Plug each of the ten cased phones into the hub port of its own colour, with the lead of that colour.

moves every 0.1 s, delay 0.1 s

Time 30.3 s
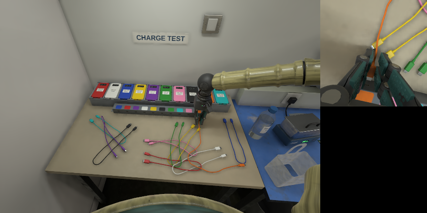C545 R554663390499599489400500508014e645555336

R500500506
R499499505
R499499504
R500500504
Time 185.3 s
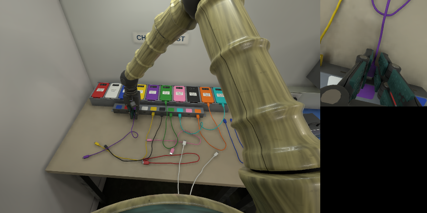C545 R464664400499599489400500508014e528517359

R500500509
hold
hold
R501500515
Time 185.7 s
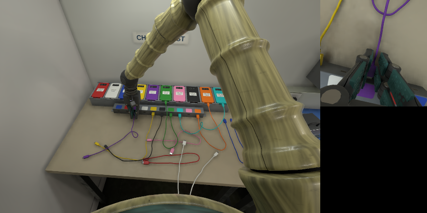C545 R464664401499599489400500508014e528517359

R501500520
R501500521
hold
R501500510
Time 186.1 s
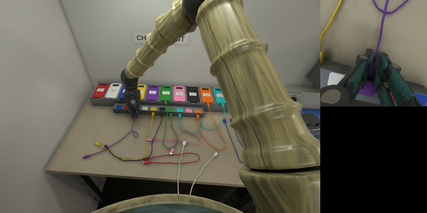C545 R464664402500599487400501508014e529519361

R500500503504500501512
R500500502
R500500501
hold
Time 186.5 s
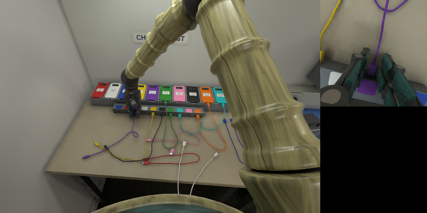C545 R464664402499599490400500508026e528517359

R498500500
hold
hold
hold
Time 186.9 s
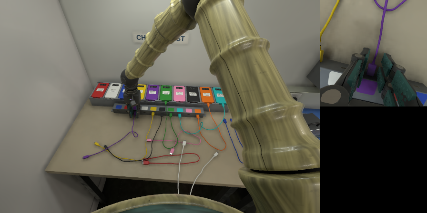C545 R464664402499600491400499508027e528517358

R501491500
R501479500500500499533e507487495
R501465499
R503457498
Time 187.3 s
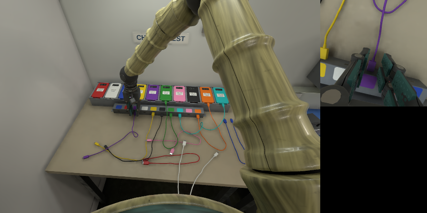C545 R464656402499600491400500508043e530512356

R513460490500502500500
R526469481499503500500
R536486474499503500500e530475486
R542501471499504500500
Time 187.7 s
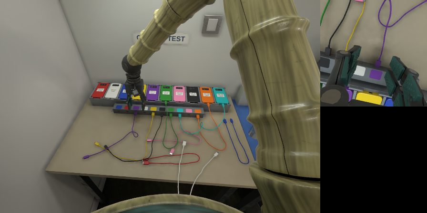C545 R472643396499600491401500511060e536501350

R544508468499504500500
R543508468499504500500
R543507468499505500500
R543507468499505500500e523488491
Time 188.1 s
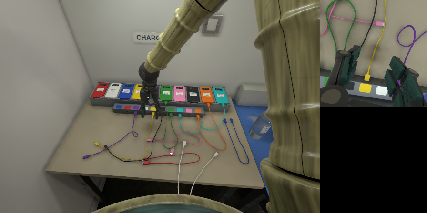C545 R491646382498600491402499517060e548493345

R543507469498505500500
R543508469498505499500
R543508468499504499500
R542509468499503499500
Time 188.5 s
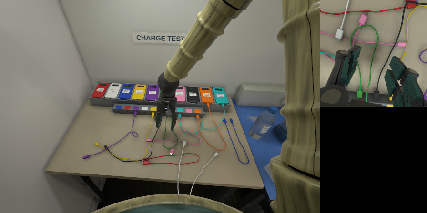C545 R512650366497599489403499525060e559486339

R540512470499503500500
R537514474499503500500e512499498
R528512480e507501499
R518509486500501499500e502501500
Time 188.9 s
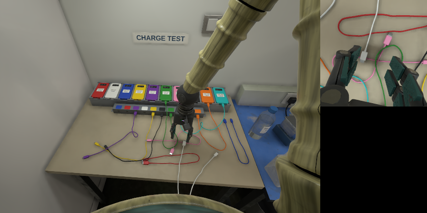C545 R527655355496599488404499529060e564485337

R509504493e499501501
R503501497
hold
R499500500
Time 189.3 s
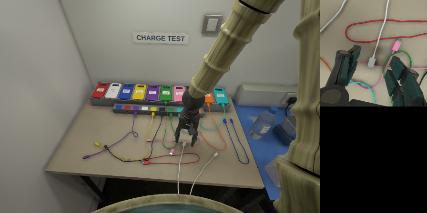C545 R530656353496599488404500530060e564485338

hold
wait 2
R499500501
hold
hold
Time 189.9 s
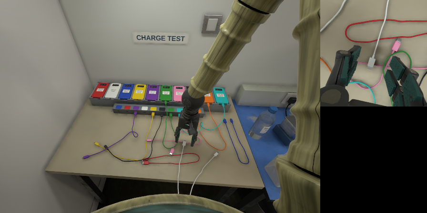C545 R529656353496599488404500529060e564485338

hold
R500506499500501500465
R500513499
R499518499500501500500
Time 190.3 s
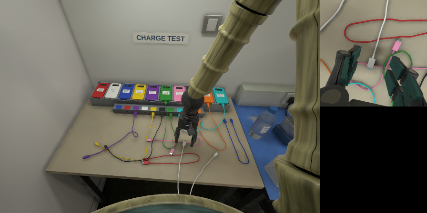C545 R529658353496599489405500530053e563486339

R499520499500502500500
R500518500
R500516500
R500512500
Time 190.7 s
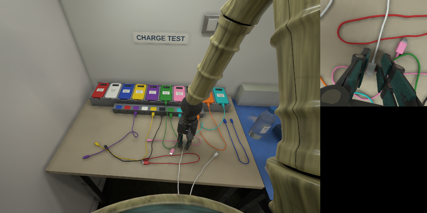C545 R529667353496599488405500532025e556493345

R500507499
R500503500
R500503500500500500475
hold
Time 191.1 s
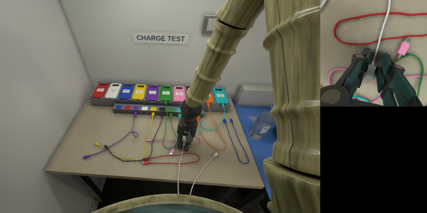C545 R529669353496599489405499532022e555494346

hold
hold
hold
hold
R501493501
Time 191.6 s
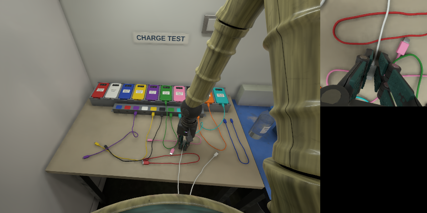C545 R529669353495599489405499532014e555494346

R501482504
R498468510
R495457514e533476475
R492451517
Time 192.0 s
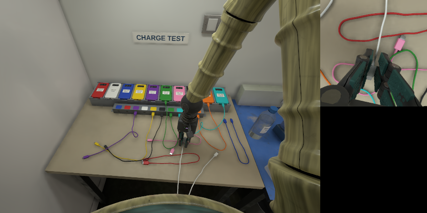C545 R529661355496599489405500532014e560489341

R492450519
R490450521
R489451522e523485477
R489452522499501500500e519488480
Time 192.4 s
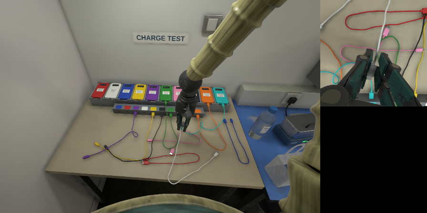C545 R525637365496599489405500532014e575477327

R488451522499502500500e514489481
R486451521499504500500e509489482
R485451520500506500500e504489483
R483451518499508500500
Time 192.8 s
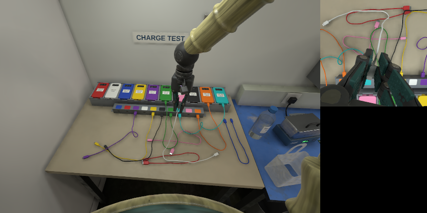C545 R520615374496599488407500536014e580472318

R482451516499509501500
R480451513499510501500
R478451511499511501500e491489485
R476451509499512501500e490489485
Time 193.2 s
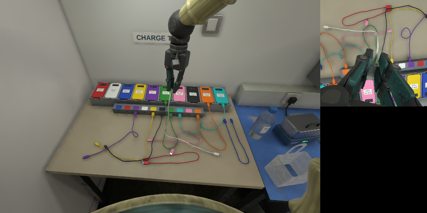C545 R512594381493599488413500549014e576466311

R475452508499512501500e487489486
R473452505499512501500e484489485
R472453503498512501500e483490485
R471454501499512501500e482491485
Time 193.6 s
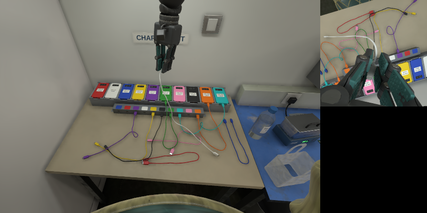C545 R501572384489599487423500564014e570461304

R470454500499512501500e482491485
R470454499499511501500
R469454499499510501500
R469455499499509501500
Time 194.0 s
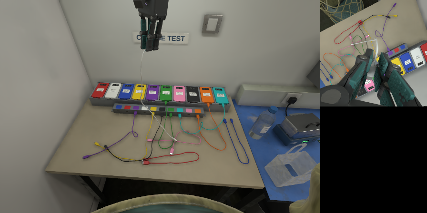C545 R490554384487598488434500575014e563458299

R470455499499508501500
R471456499500506501500e484497493
R473460499500504501500e486498497
R479469500e487499498
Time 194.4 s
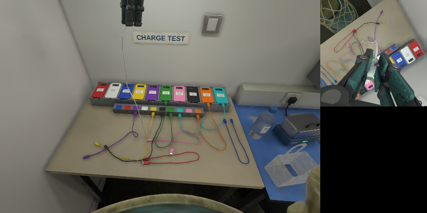C545 R477534383484598489443500582014e554456294

R486479500
R493490500
R498497500
hold
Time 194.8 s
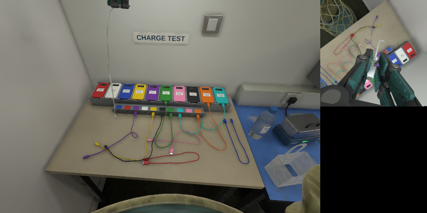C545 R470524383484598489444500583014e550455293

hold
hold
hold
hold
